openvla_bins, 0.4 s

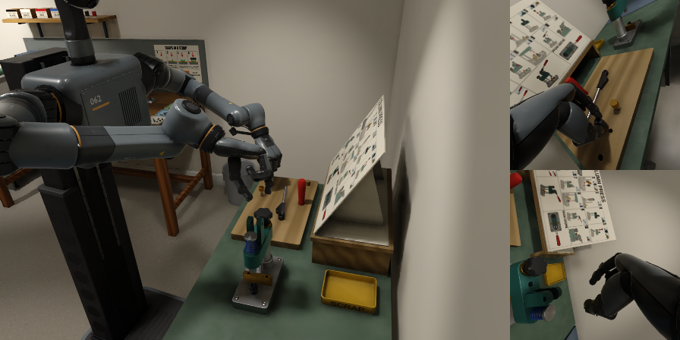R 8 46 815, 32 95 -2, 94 -31 14, 16, tips 17 23 123, 25 68 125, 6 44 74, -13 40 66. L 44 16 1333, 2 87 48, -60 -38 71, 4, tips 15 -31 123, 24 -57 125, 6 -45 64, -13 -42 57. Base. Camera 742, -4 -87 -48

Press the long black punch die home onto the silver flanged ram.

125 125 133 76 113 102 49 128 128 128 128 128 128 128 128 129 128 128 128 145 105 60 137 121 166 0 129 127 128 128 128 128 128 128 128 128 127 127 128 128 128
